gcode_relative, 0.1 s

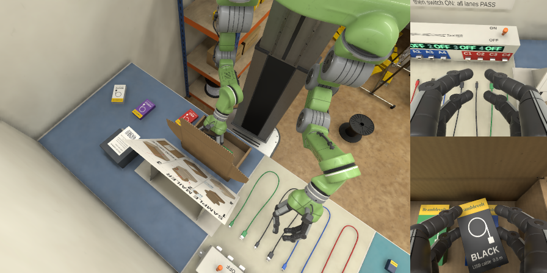R 410 -93 853, 62 -4 -78, -6 -100 0, 45, tips 18 -31 147, 18 31 147, -18 33 147, -18 -33 147. L 571 285 1027, 69 -5 -72, -7 -100 0, 15, tips 18 16 147, 18 -16 146, -18 -16 147, -18 16 147. Base. Camera 726 87 1763, -35 -20 -91, -54 84 2

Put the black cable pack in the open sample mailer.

T1 G91 G1 X0.0 Y0.0 Z0.0 A0.0 B0.0 C0.0 S68.4
T1 M100 (thumb) 0.0 -5.5 0.0
T1 M100 (index) 0.0 5.4 0.0
T1 M100 (middle) 0.0 6.5 2.5
T1 M100 (ring) 0.0 -6.5 2.5
T2 G91 G1 X0.0 Y0.0 Z0.0 A0.0 B0.0 C0.0 S15.5
